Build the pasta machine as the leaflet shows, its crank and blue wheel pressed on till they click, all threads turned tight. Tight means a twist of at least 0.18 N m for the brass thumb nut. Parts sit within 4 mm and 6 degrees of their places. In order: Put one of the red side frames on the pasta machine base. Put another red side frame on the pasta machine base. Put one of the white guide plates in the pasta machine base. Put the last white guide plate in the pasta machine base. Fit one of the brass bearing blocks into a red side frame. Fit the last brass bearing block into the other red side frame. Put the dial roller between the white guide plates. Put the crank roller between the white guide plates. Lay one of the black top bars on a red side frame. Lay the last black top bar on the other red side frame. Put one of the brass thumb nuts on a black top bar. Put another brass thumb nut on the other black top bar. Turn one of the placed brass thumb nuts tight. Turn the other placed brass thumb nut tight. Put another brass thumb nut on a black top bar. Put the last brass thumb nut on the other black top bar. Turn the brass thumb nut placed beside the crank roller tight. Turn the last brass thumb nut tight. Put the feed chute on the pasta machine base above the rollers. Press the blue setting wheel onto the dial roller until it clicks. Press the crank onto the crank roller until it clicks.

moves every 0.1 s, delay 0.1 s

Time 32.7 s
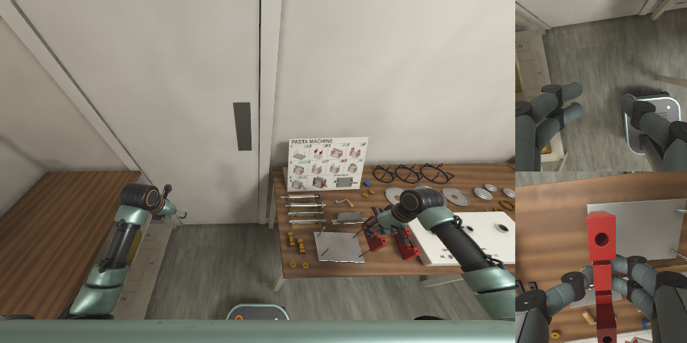C549 R614664317494600500400494504009t500488644i512514646m488514646e623602237 L419659332500597524599504484036t500527646i512474647m488474647e409623242 E500549

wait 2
R500498499
R500499499
R500500499
R499501499
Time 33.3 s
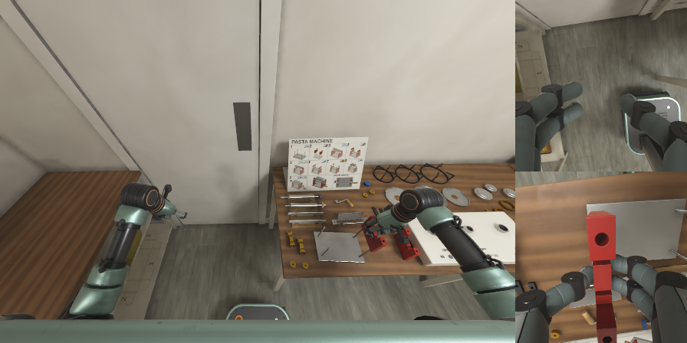C549 R614664317494600500400494504009t500488644i512514646m488514646e622602237 L419659332500597524599504484036t500527646i512474647m488474647e409623242 E500549

R499501499
hold
R500499498
R500499498
